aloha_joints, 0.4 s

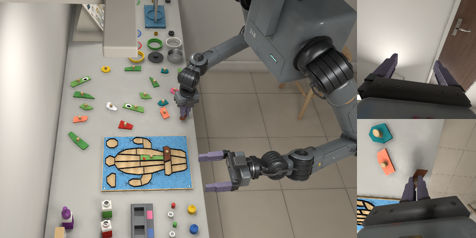R joints -31 7 -3 114 -33 -81 -48, 228 -215 41, 0 0 -100, -100 5 0, 11. L joints -36 14 22 137 -25 -7 29, 428 296 399, 97 -26 -3, 26 97 0, 94. Torso joints 573. Base. Camera 875 893 1470, -32 -57 -75, -91 40 8
[-0.621, 0.244, 0.388, 2.394, -0.432, -0.117, 0.499, 1.00, -0.544, 0.130, -0.049, 1.986, -0.576, -1.407, -0.840, 0.11, 0.573, 0.000, 0.000, 0.000]

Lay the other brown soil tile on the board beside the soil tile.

[-0.620, 0.244, 0.388, 2.393, -0.432, -0.117, 0.499, 1.00, -0.458, 0.062, -0.105, 2.017, -0.609, -1.549, -0.857, 0.00, 0.573, 0.000, 0.000, 0.000]
